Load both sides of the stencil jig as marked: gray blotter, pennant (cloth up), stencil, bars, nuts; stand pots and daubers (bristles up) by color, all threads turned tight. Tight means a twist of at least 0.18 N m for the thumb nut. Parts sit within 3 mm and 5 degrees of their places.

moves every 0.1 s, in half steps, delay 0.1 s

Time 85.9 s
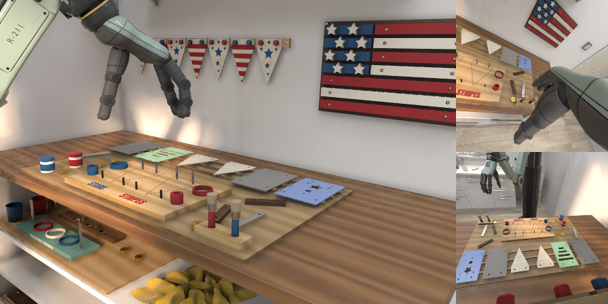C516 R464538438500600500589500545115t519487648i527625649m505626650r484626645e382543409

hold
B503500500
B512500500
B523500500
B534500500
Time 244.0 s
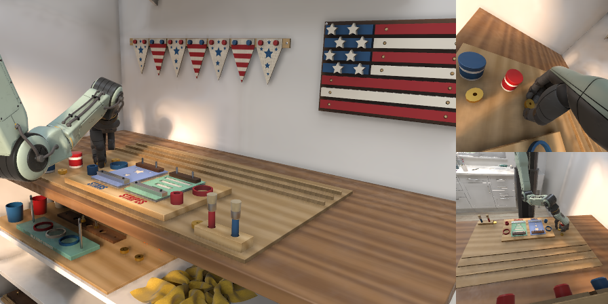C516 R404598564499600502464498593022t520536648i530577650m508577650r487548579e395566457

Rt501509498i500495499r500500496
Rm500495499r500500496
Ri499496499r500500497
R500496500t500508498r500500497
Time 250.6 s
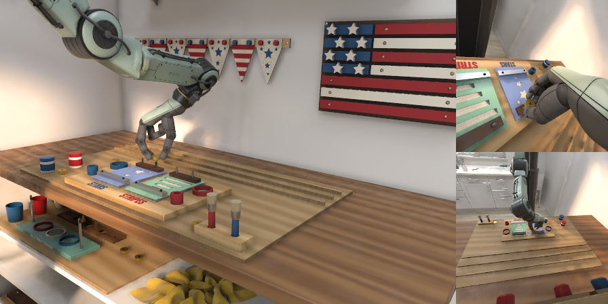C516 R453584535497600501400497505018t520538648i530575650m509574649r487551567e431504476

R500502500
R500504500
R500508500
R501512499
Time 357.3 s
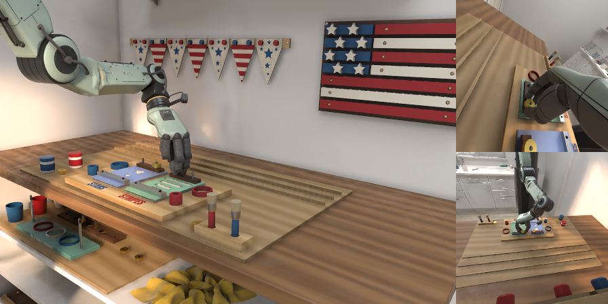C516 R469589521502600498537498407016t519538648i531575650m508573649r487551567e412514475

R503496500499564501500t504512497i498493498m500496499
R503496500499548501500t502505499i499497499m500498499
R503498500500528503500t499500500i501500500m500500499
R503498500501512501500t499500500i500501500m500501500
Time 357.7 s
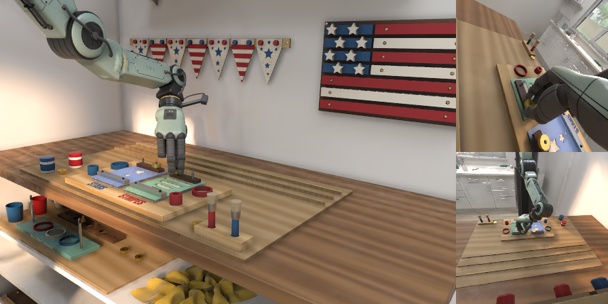C516 R470589521500600497503497400018t518537649i531575650m508574649r487551567e422503484

Rt500499500i500501500
R500498500i500501500m500501500
Rt501498500i500502500m500502500
Rt501496500i500504500m500505500
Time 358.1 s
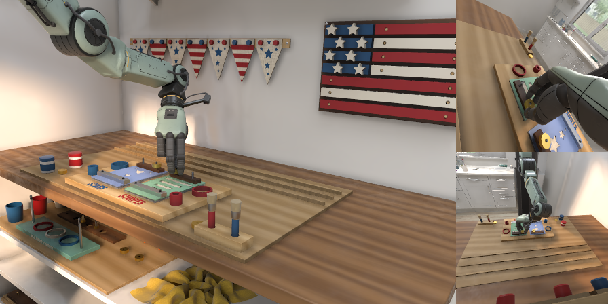C516 R470589521500600498501498400022t518536649i531577650m508576650r487551567e422503484

hold
Rr500499503
R500500500500492500500r500499506
R500500500500468500500r500499506
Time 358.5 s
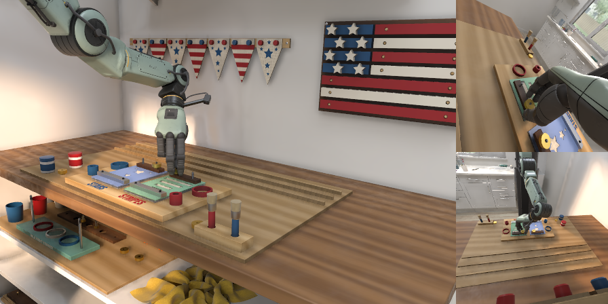C516 R470588521500600498504498400029t519532649i531580650m508580650r487550570e422504484

R499500499499446499500t501500500r500499507
R499498499499438499500m501500500r500499506
R499498499500432500500r500499505
R497500500500426500500i499500500
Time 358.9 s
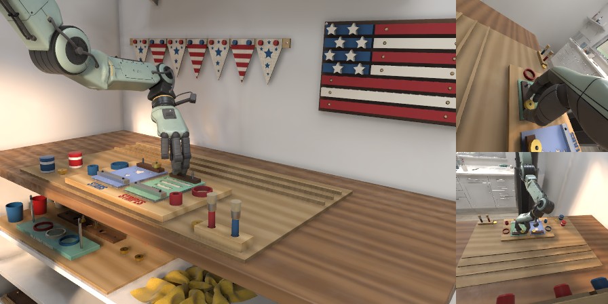C516 R470588521501600498547498412029t519532649i531580650m508580650r487549578e411516473

R499502499501420499500
R499502499501416499500
R497500497501414499500
R499500499501416499500
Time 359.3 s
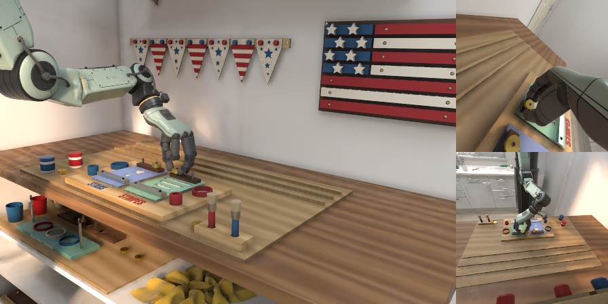C516 R469588521502600498590498457029t519532649i530581650m509580650r487549579e400527454

R500500500501422499500
R500502500501426499500
R501502499503432500500
R500500500503436500500
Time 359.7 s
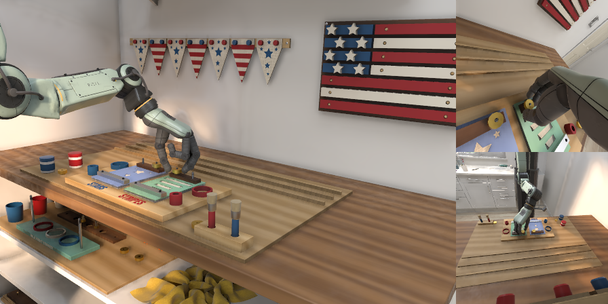C516 R469588520502600499599498512029t520532649i530581650m509580650r487549579e394532439

R500500500503440500500
R500500500503446500500
R501500499503448500500
R501500499503448500500
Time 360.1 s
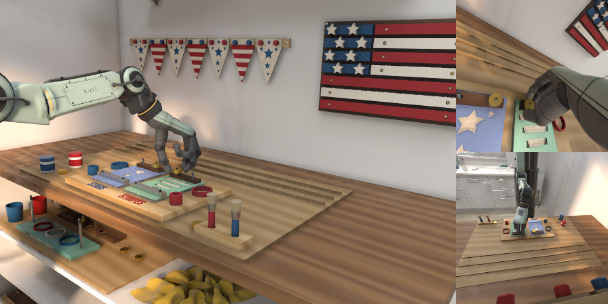C516 R469588520503600501585497552029t520532649i530581650m509580650r487549579e392533432

R501500499503450500500
R500500500500450500500
R500500500500450500500
R503500500501450501500
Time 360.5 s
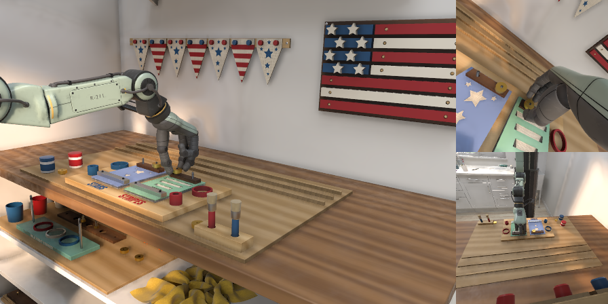C516 R469588520502600502559497581029t520532649i530581650m509580650r487549579e393533431

R501502499501450501500
R501500499500446500500
R503500500500442500500
R503500500500440500500
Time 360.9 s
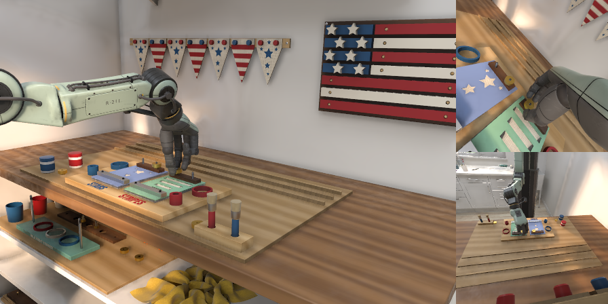C516 R470588520501600503522497597029t520532649i530581650m509580650r487549579e400531435

R500500500499436501500
R500500500499430501500
R503500500499424501500
R503500500499418501500
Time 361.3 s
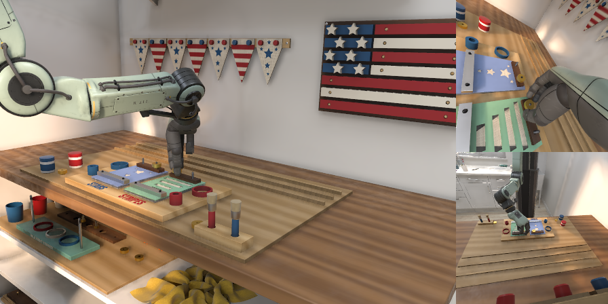C516 R470588520500600503470497595029t520532649i530581650m509580650r487549579e413527442

R503500500499416501500
R501500501499418501500
R500500500499422501500
R500498500497428500500t500503500i500496500m500498500
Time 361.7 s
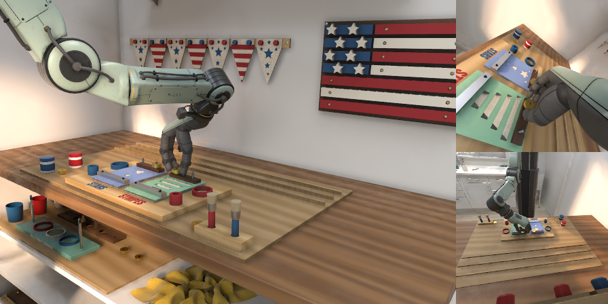C516 R470588520498600503420496560029t520532649i530581650m509580650r487549579e430516455

R500498500497438500500t500505500i500494500m500495500
R499500501499446501500t500505500i500494500
R499500501500448500500t500504500i500494500m500495500
R500500500499456499500t500501499i500498499m499500500
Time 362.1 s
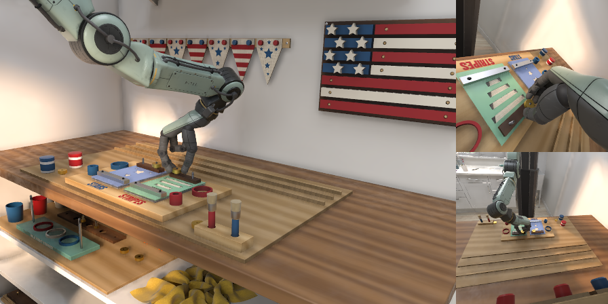C516 R470588520497600502402497520020t520536649i531575651m509575650r487549579e440504467

R500500500497476500500t500507498i500496498m499498499r500500499
R500500500499500499500t501513496i499493497m500496498r500500496
R501498499500526500500t501516496i499492498m500494498
R500498497500544500500r500500496
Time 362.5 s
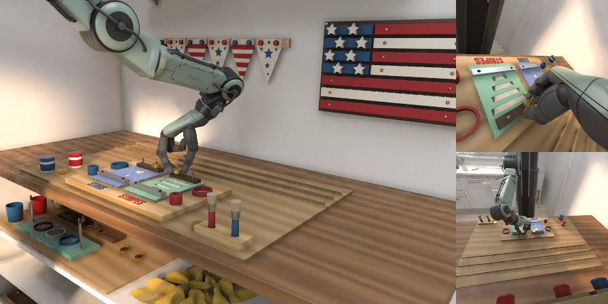C516 R470589520497600501402497519018t520537648i531575650m508575649r487549576e440503468

R499498499500552500500r500500497
R499500499500558500500t502514496i498492497m500493497r500500497
R500500500500566500500r500501497
R499500499501572499500
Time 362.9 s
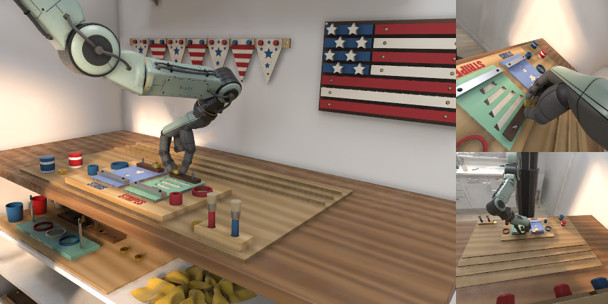C516 R470589520497600501419497559018t519537648i531574650m508575649r487549572e431515456

R499500499501576499500r500501497
R499500499500582500500
R497500500500584500500i499492498r500501497
R497500500501580499500
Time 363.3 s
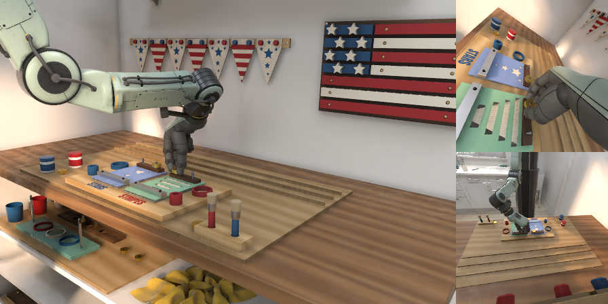C516 R470589520499600502468498595018t519537648i531574650m508574649r487550569e415526443

R497500500501574499500
R499500501501568499500
R499500501501562499500
R499498501500560497500
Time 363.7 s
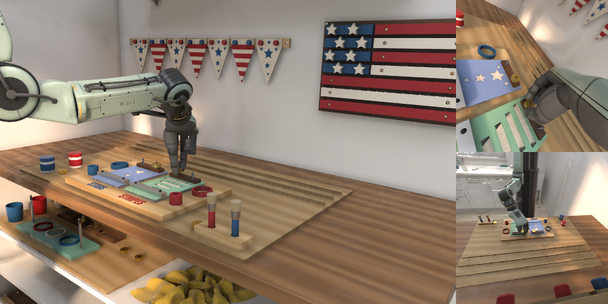C516 R470589520500600503520497598018t519537648i531574650m508575649r487551568e400531435

R499500501499558499500
R499500501500554500500
R500500500499552499500t504515496r499501500
R500500500499550499500
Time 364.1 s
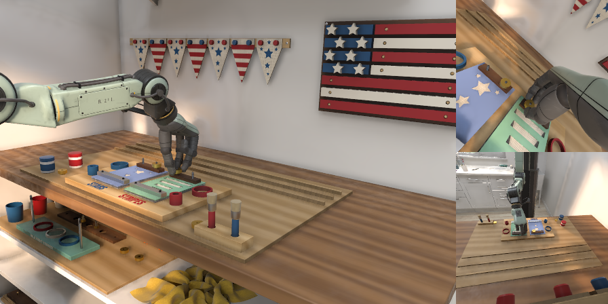C516 R470588520501600503558497581018t519537648i531574650m508575649r486551568e393533431

R499500501500550497500
R500500503499550499500
R500500503500552500500
R500500503500552500500
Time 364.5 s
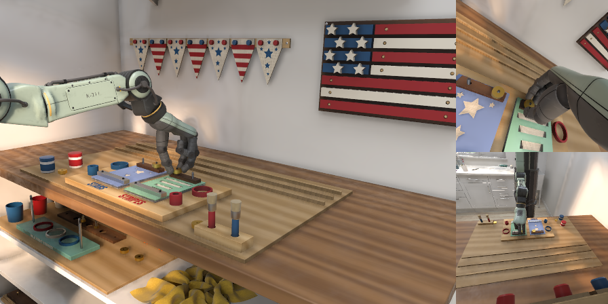C516 R469589520502600502585497553018t520537649i531574650m508574649r486552568e391533432

R500498503499552499500
R500500503499556499500
R500500503497560500500
R501498501499564501500
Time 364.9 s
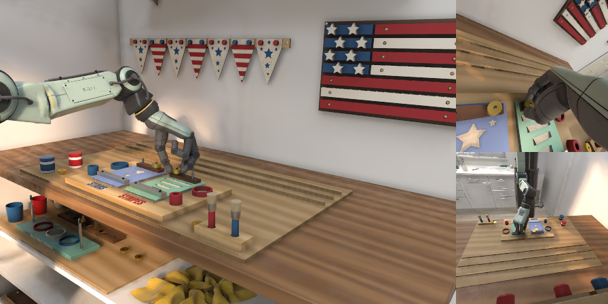C516 R469589520503600501599497514018t520537649i531574650m508574649r486552568e393532438

R501500501499570501500
R501500501497574500500
R500500503497580500500
R503500503499584501500
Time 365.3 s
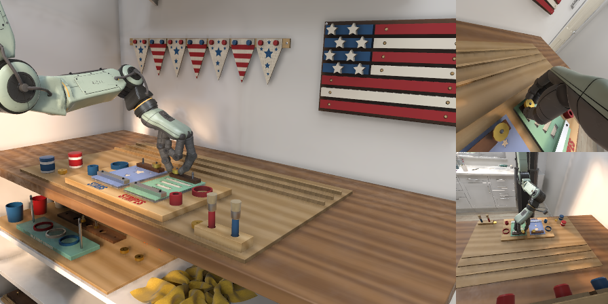C516 R469589520503600500591497459018t520537649i531574650m508574649r486552568e399528452

R503498503497586503500
R501498501497584503500
R501498501497580503500
R501498501497574503500
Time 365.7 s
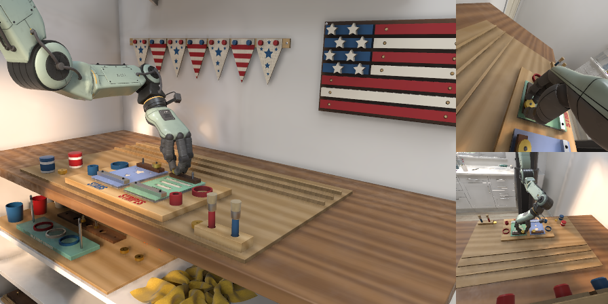C516 R470589521502600498550497413017t519538648i531573650m508575649r486552568e410517471

R500498500499568501500
R500498500499564501500t505513496i499495498
R500498500499548504500t503506499i500498500m500497499
R499498499500528503500t501500500i500501500m500499500
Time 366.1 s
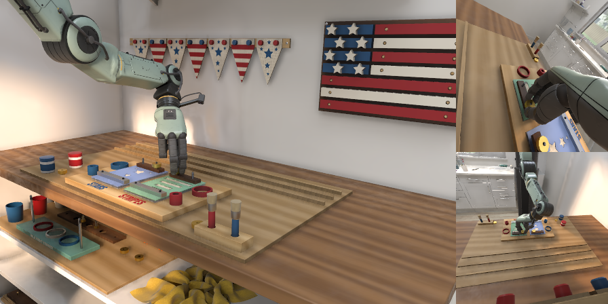C516 R470589521501600497507497400017t518538648i531572650m509576650r486552568e421504484

Rt500499500m500500499
R499498499499504501500t500499500i499501500m500500499
Rt500499500i500501500m500501500
Rt500498500i500502500m500502501
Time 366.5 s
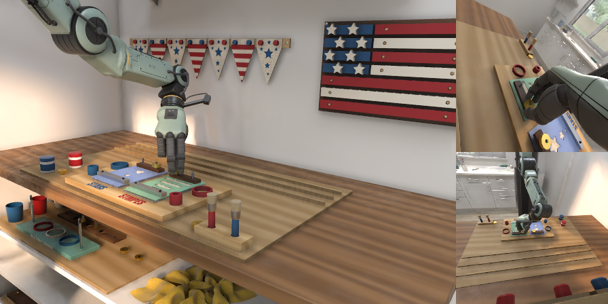C516 R470588521500600497501497400021t518536649i531575650m509577649r486552568e423502485

Rt501496500i500504500m500504501
Rm500502500
Ri500503500r500499502
R500500500501492499500i500502500r500498506
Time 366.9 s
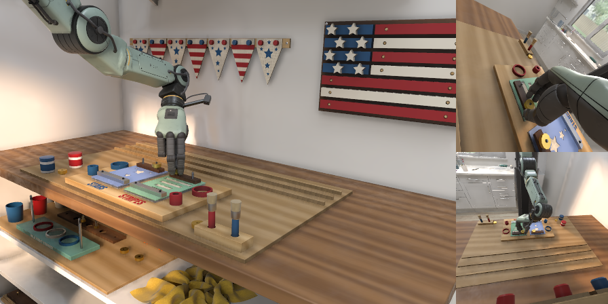C516 R470588521500600497501497400028t519532649i531579650m509580650r486551568e423502485

R500500500503470500500r501497508
R497500500501450501500r501498508
R496500499500444500500
R499500499501436499500r500500503
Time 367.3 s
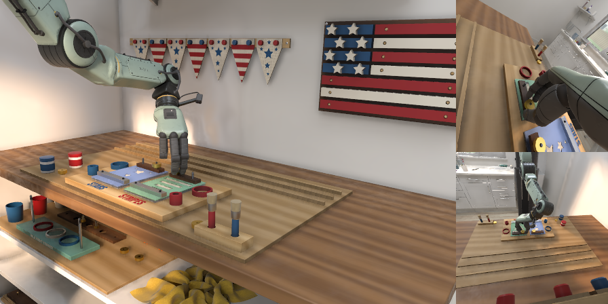C516 R470588521500600498532498405029t519532649i531580650m509580650r487548578e414512477

R499500499501426499500r500500502
R499502499500420497500
R499502499500418497500
R499500499501414499500
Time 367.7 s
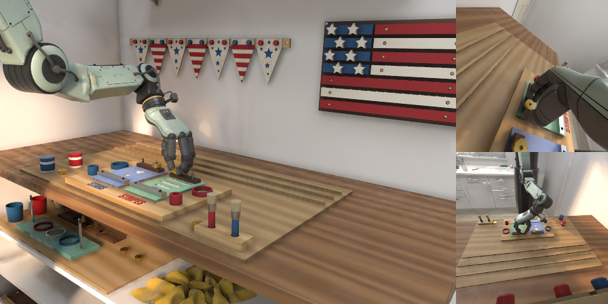C516 R469588521502600498579498439029t519532649i531580650m509580650r487548580e403524460

R499500499501416499500
R500500497501422499500
R500502500501426499500
R500502500501430499500
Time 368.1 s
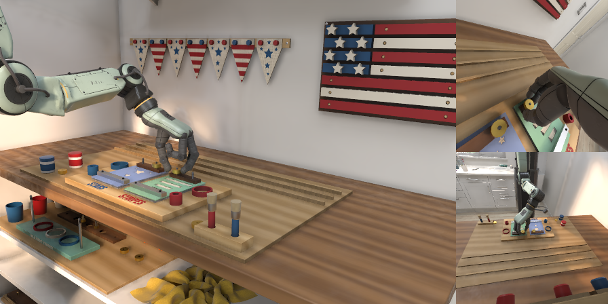C516 R469588520503600499600497495029t519532649i531580650m509580650r487548580e395531443

R500502500503436500500
R501500499503440500500
R501500499503442500500
R500502500503446500500
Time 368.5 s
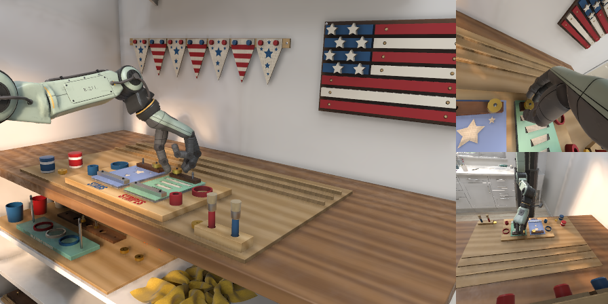C516 R469588520503600501591497541029t519532649i531580650m509580650r487548580e392532433

R501500501503450500500
R501500499501450501500
R501500499500450500500
R501500499501450499500
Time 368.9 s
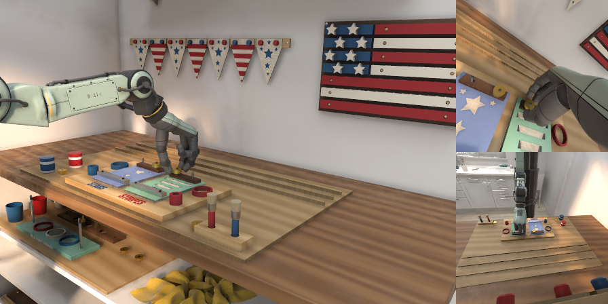C516 R469588520502600502569497573029t519532649i531580650m509580650r487548580e392533431

R501500499503450500500
R503500500501450501500
R501500499500450500500
R503500500500446500500
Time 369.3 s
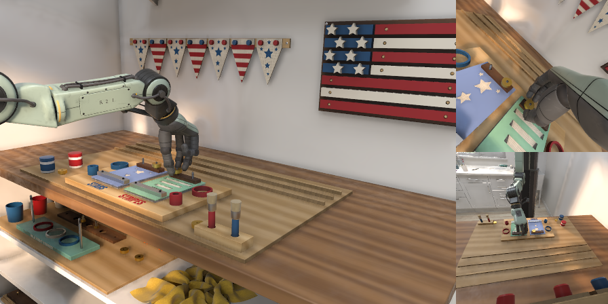C516 R470588520501600504536496593029t519532649i531580650m509580650r487548580e396532433

R500502500500440500500
R503500500500438500500
R503500500499434501500
R503500500499428501500
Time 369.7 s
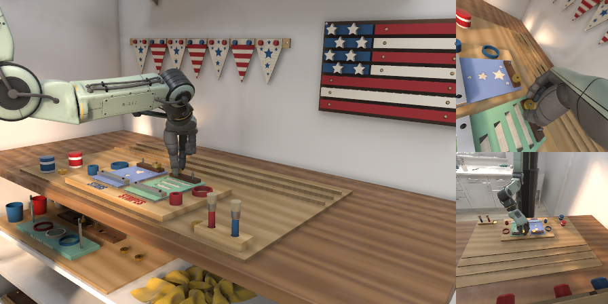C516 R470588520500600504490496599029t519532649i531580650m509580650r487548580e408529439

R503500500500422500500
R501500501500420500500
R500498500497418500500
R500498500497420500500t500503500i500496500m500497500
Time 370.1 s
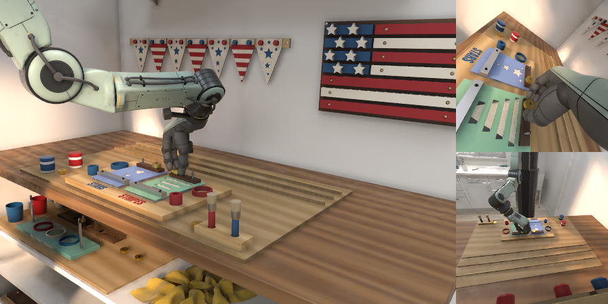C516 R470588520499600504435496576029t519532649i531580650m509580650r487548580e424521450

R501500501499426501500t500505500i500494500m500495500
R500502500497430500500i500494500m500495500
R500500500497442500500t500504500i500494500m500495500
R500498500499470501500t500501499i499498499m499499499
